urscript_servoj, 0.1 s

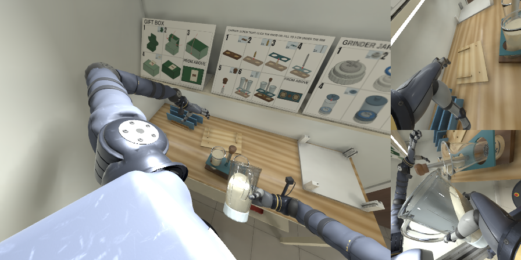R joints 67 3 -140 56 -155 -77 0, 336 86 203, -77 43 48, -1 74 -67, 96, tips 13 -9 123, 20 111 121, 3 106 125, -13 105 122, -29 105 102. L joints 58 92 -94 89 130 -25 -58, 419 532 185, 0 0 -100, -92 40 0, 96, tips 15 36 106, 21 -130 107, 4 -131 108, -13 -131 105, -31 -124 85. Torso joints 918. Base. Head 55 50. Camera 95 64 775, 37 53 -77, 82 -57 0
servoj([1.1625, 0.0544, -2.4399, 0.9706, -2.7125, -1.3386, -0.0086]) # right
rq_move(0) # right
set_thumb([0.013, -0.009, 0.123]) # right
set_index([0.020, 0.111, 0.121]) # right
set_middle([0.003, 0.106, 0.125]) # right
set_ring([-0.013, 0.105, 0.122]) # right
set_little([-0.029, 0.105, 0.102]) # right
servoj([1.0175, 1.5995, -1.6423, 1.5616, 2.2730, -0.4404, -1.0038]) # left
rq_move(0) # left
set_thumb([0.015, 0.036, 0.106]) # left
set_index([0.021, -0.130, 0.107]) # left
set_middle([0.004, -0.131, 0.108]) # left
set_ring([-0.013, -0.131, 0.105]) # left
set_little([-0.031, -0.124, 0.085]) # left
set_torso([0.918])
set_base([0.000, 0.000, 0.0000])
set_head([0.9632, 0.8707])

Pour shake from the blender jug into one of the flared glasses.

servoj([1.1949, 0.0656, -2.4529, 1.0270, -2.6969, -1.3154, 0.0513]) # right
rq_move(24) # right
set_thumb([0.016, 0.038, 0.124]) # right
set_index([0.020, 0.085, 0.127]) # right
set_middle([0.004, 0.088, 0.125]) # right
set_ring([-0.012, 0.099, 0.123]) # right
set_little([-0.028, 0.103, 0.103]) # right
servoj([1.0171, 1.6012, -1.6429, 1.5637, 2.2741, -0.4388, -1.0052]) # left
set_thumb([0.016, 0.036, 0.106]) # left
set_ring([-0.012, -0.131, 0.104]) # left
set_little([-0.031, -0.125, 0.083]) # left
set_base([0.000, 0.000, 0.0005])
set_head([0.9602, 0.8698])
